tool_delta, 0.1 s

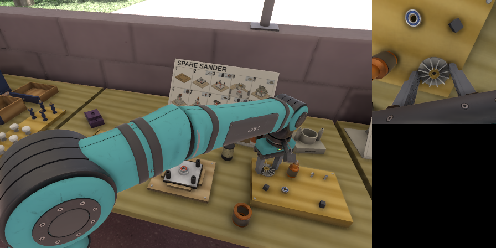R 278 549 488, 0 100 0, -96 0 -28, 54. Camera 1434, 1 60 80, 100 -1 0

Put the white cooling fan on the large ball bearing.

R498508474500500500490
